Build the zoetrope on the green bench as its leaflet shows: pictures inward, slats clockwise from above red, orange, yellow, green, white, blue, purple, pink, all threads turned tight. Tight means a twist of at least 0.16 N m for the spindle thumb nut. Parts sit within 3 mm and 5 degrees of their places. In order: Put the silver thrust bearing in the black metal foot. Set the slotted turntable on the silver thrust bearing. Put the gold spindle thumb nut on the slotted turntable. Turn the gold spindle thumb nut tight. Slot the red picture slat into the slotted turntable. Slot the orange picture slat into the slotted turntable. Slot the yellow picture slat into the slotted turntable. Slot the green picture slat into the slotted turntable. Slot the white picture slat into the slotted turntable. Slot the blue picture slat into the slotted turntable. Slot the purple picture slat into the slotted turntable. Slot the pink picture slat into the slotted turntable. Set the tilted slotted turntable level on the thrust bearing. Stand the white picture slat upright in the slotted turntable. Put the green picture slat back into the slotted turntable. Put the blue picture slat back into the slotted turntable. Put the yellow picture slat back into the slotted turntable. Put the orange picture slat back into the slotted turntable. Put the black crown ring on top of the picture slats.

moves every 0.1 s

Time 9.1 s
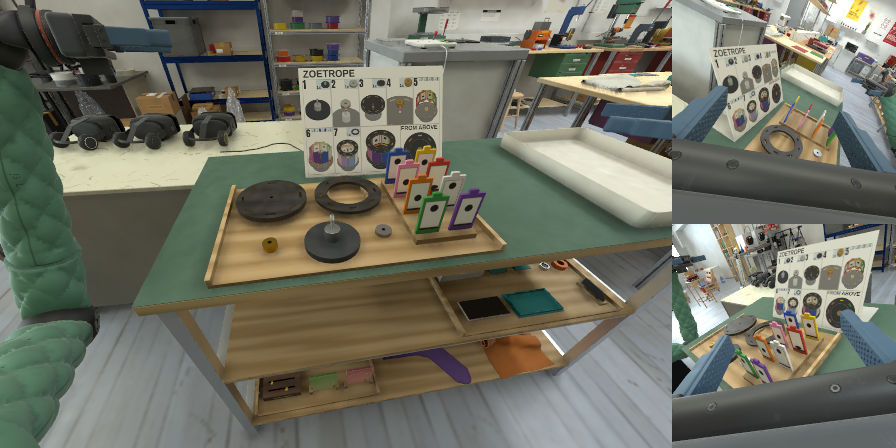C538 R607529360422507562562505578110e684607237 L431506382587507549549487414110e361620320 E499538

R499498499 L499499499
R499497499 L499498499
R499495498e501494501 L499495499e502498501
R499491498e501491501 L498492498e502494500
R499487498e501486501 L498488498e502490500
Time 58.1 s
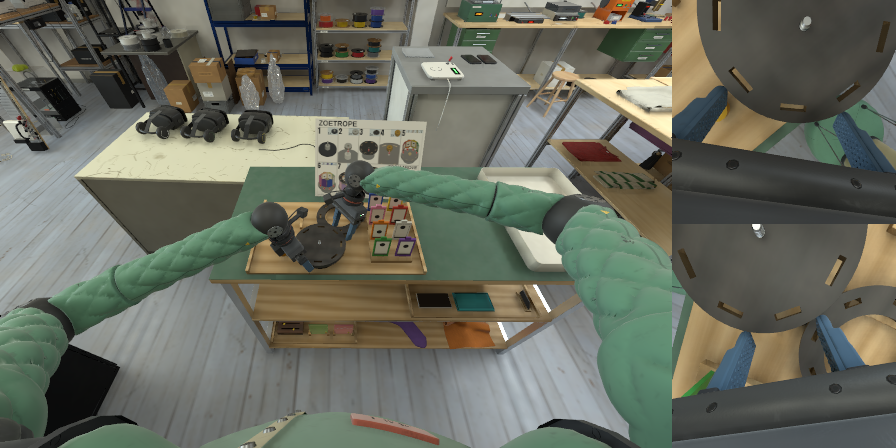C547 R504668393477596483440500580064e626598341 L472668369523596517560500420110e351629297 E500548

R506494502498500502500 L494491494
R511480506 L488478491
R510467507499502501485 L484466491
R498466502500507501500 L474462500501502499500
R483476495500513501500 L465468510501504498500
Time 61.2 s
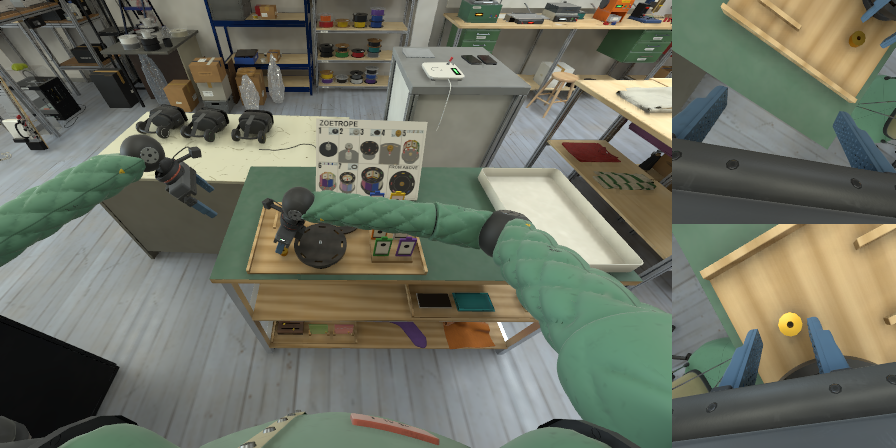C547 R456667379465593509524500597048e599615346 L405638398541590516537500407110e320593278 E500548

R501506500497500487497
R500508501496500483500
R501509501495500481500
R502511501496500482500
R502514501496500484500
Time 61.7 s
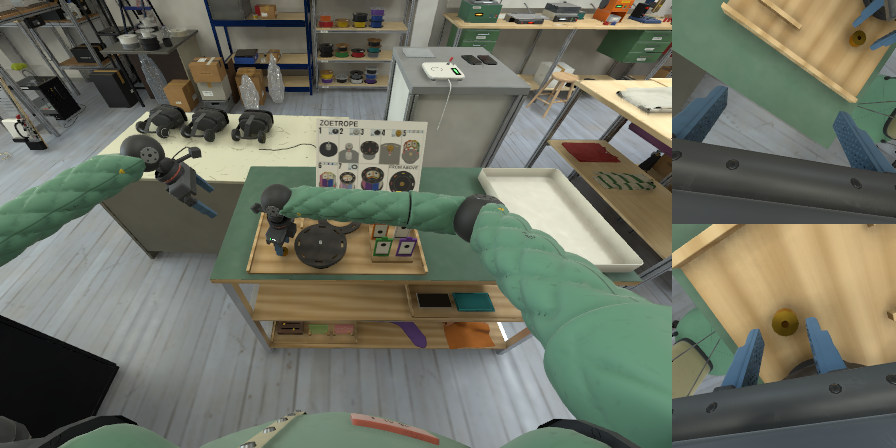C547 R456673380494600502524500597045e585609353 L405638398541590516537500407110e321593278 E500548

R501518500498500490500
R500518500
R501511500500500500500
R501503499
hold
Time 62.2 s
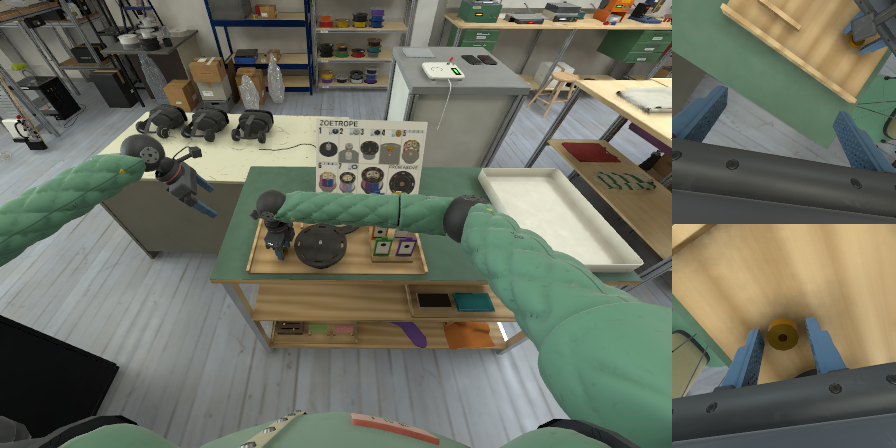C547 R456679380500600500524500597045e579610353 L406638398541590516537500407110e321593278 E500548

hold
R500499498
R500500498500500500460
R500499498500500500460
R501498499500500500460
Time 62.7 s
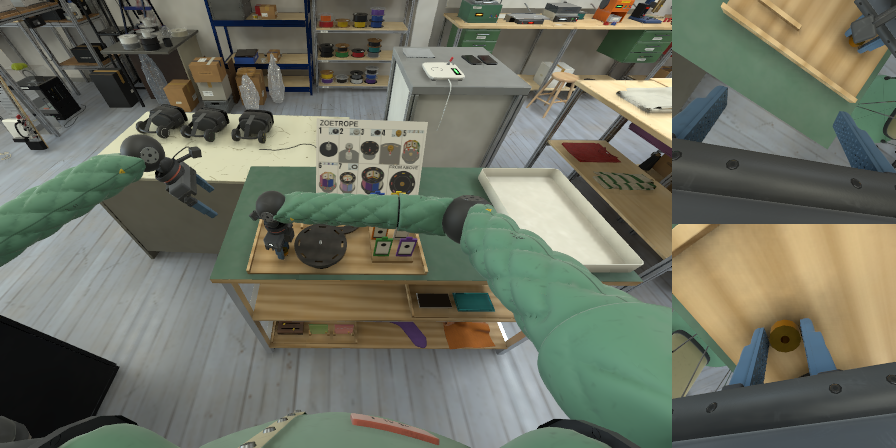C547 R456679380500600500524500597029e579610353 L406638398541590516537500407110e321593278 E500548

R501498499500500500466
hold
hold
R501497499
R501489499500498500500
R501479499500496500500
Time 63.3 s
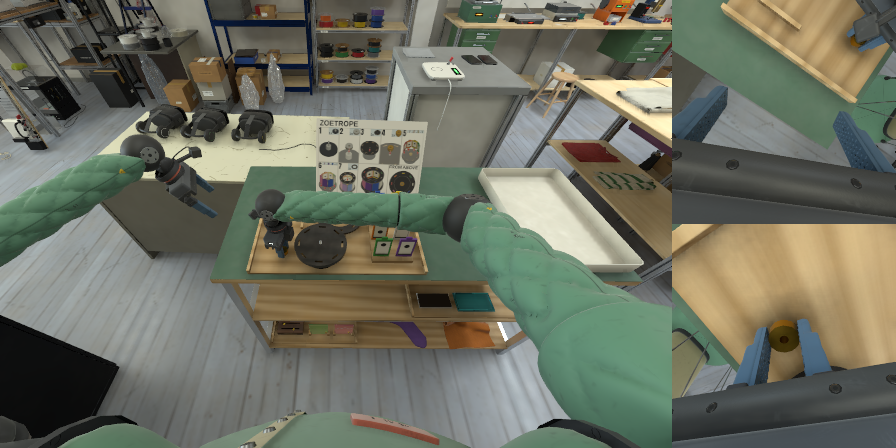C547 R456677380500600500522500597029e579609354 L406638398541590516537500407110e321593278 E500548

R503466499501493500500
R506458499500490500500
R513461499500487500500
R520468499500484500500
R526480498499483500500
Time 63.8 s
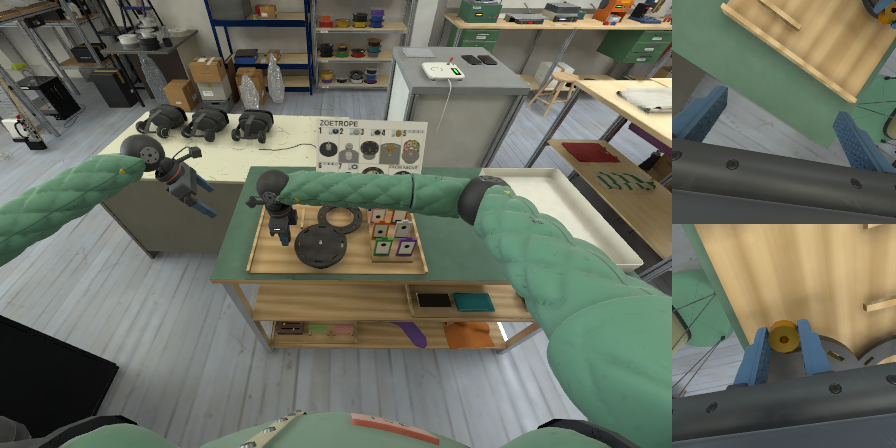C547 R462660380500600500500500600029e585599357 L406638398541590516537500407110e321593278 E500548

R528485499499482500500
R530490499500482500500
R530491500500482500500
R530491499500482500500
R530492498500482500500
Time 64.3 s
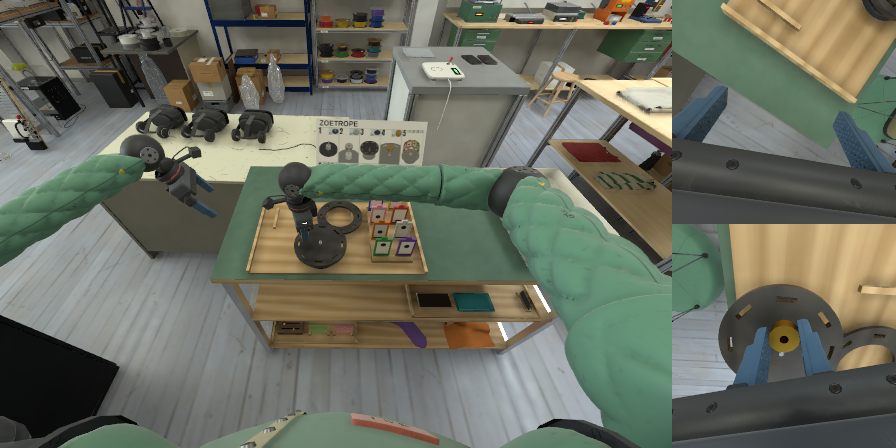C547 R476656380500600500468500595029e599592356 L405638398541590516537500407110e320593278 E500548

R530493498500483500500
R528495498500483500500
R521500499500487500500
R514507499499492500500
R507511499
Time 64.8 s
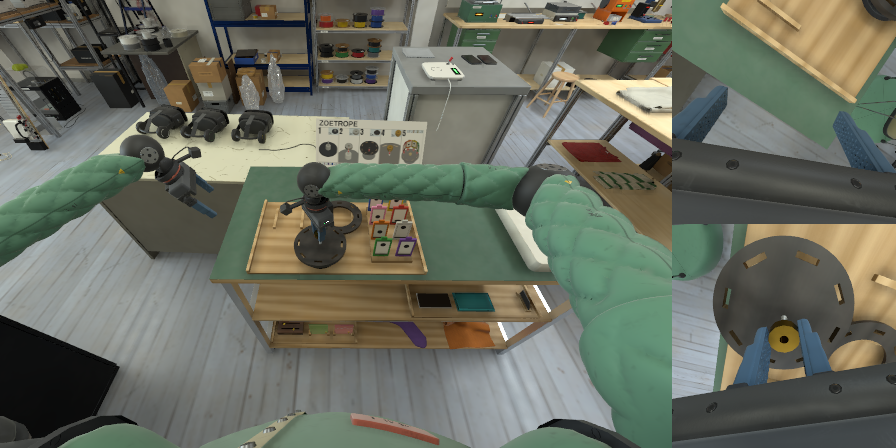C547 R487657380500600500448500585029e610588354 L405638398541590516537500407110e320593278 E500548

R503511499500499500500
R501506499
hold
R501499498
hold
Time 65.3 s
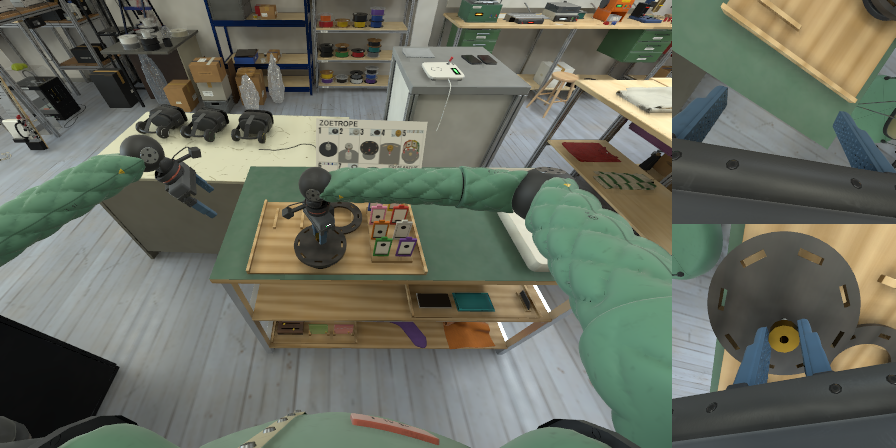C547 R487660380500600500447500585029e610590353 L405638398541590516537500407110e320593278 E500548

hold
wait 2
R500500499
R500502499
R501504499
R501505499
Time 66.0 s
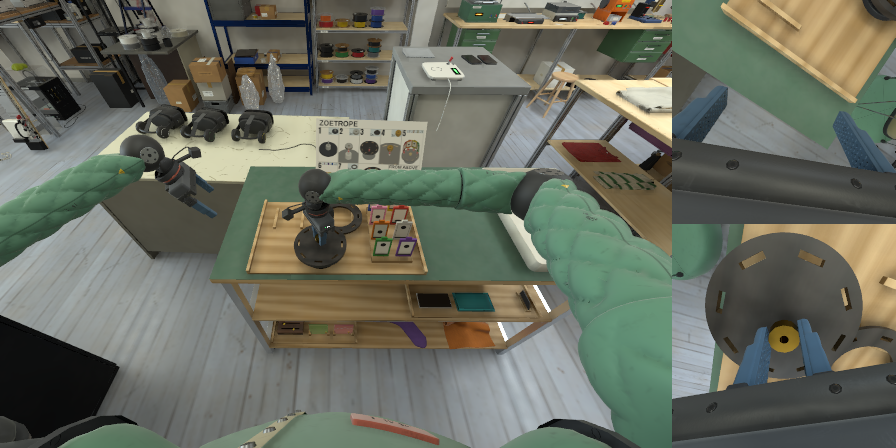C547 R487661380500600500448500585029e610591353 L405638398541590516537500407110e320593278 E500548

R501505499
R501504499
R501502499
R501500499
R501498499
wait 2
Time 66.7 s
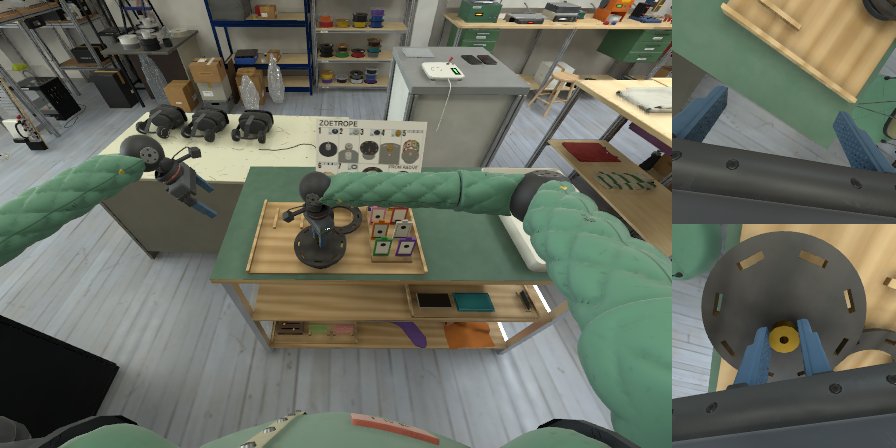C547 R487663380500600500447500585029e610592353 L405638398541590516537500407110e320593278 E500548

hold
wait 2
R501498499500521500500
R501498499500542500500
R501498499501551500500
R501498499501552500500
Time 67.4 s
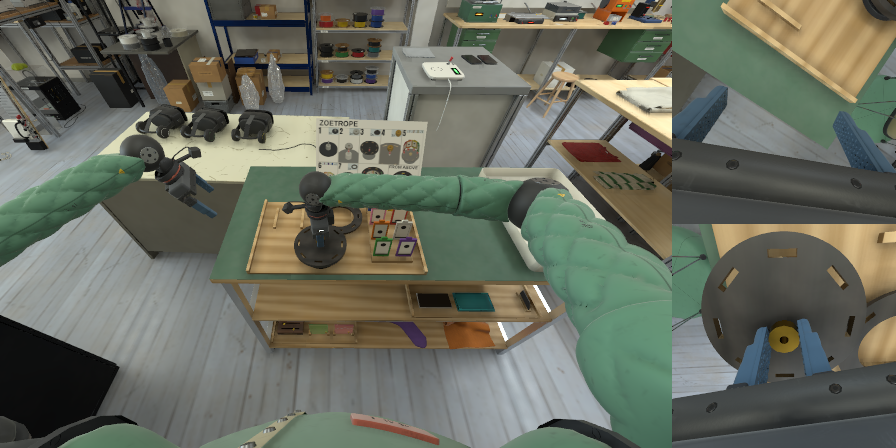C547 R487663380500600500492500600029e610596351 L405638398541590516537500407110e320593278 E500548

R501498499500552500500
R501498499500553500500
R501498499501552500500
R501498499501552500500
R501499499500553500500
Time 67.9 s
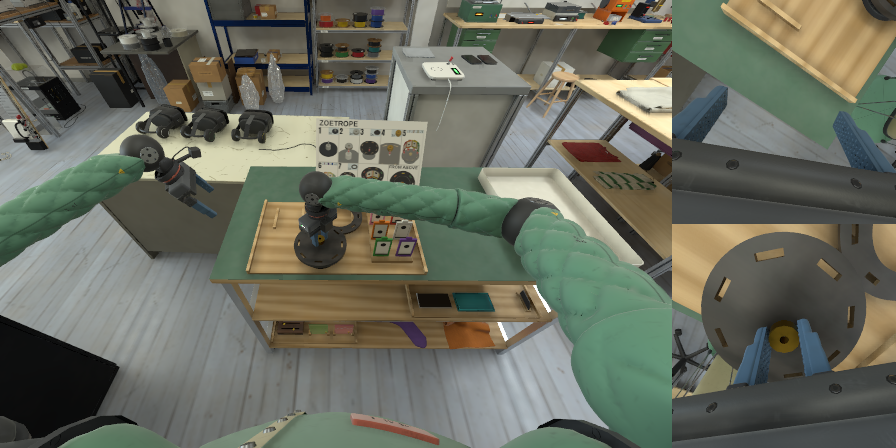C547 R487663380500600500576500564029e609607346 L405638397541590516537500407110e320593278 E500548

R501499499500551500500
R501499498500553500500
R501499498500552500500
R501499498500552499500
R501499498500551500500
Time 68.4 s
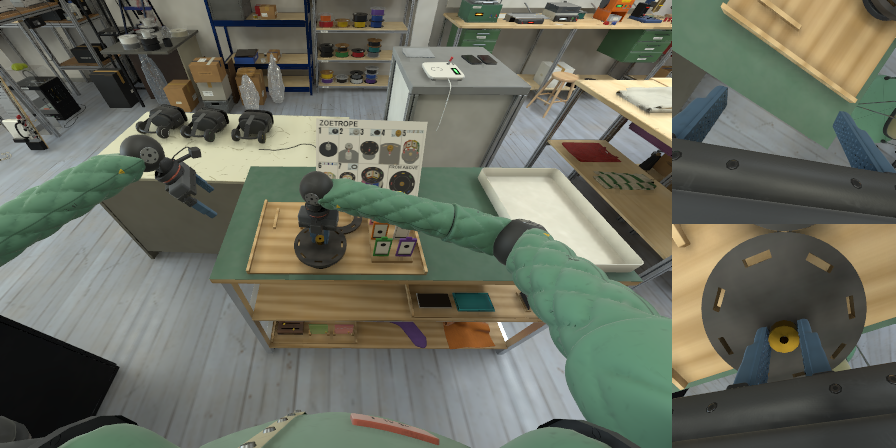C547 R487663380500600500597500476029e607618341 L405638398541590516537500407110e320593278 E500548

R501499498500552500500
R501499498500553500500
R501499498500552500500
R501499498500549500500
R500499498500530500500
